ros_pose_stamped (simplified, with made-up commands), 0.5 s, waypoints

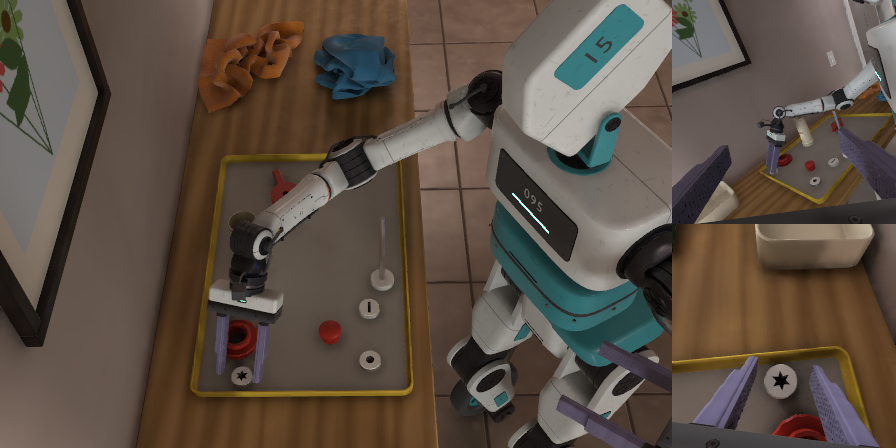R 662 -140 42, 39 40 -83, 73 -69 1, 62. L 274 297 356, 40 -92 -7, -90 -37 -25, 128. Base. Camera 825 652 1410, -28 -57 -77, -88 48 -4
right_pose: {position: {x: 0.6619, y: -0.1403, z: 0.0422}, orientation: {x: -0.878, y: -0.378, z: -0.271, w: 0.113}}
right_gripper: {position: 0.0622}
left_pose: {position: {x: 0.2736, y: 0.2970, z: 0.3557}, orientation: {x: 0.557, y: -0.474, z: 0.612, w: 0.300}}
left_gripper: {position: 0.1280}
base: {forward: 0.0000, left: 0.0000, turn_left: 0.000}

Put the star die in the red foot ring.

right_pose: {position: {x: 0.6619, y: -0.1391, z: 0.0314}, orientation: {x: -0.879, y: -0.377, z: -0.269, w: 0.114}}
right_gripper: {position: 0.0253}
left_pose: {position: {x: 0.2737, y: 0.2970, z: 0.3557}, orientation: {x: 0.557, y: -0.474, z: 0.612, w: 0.300}}
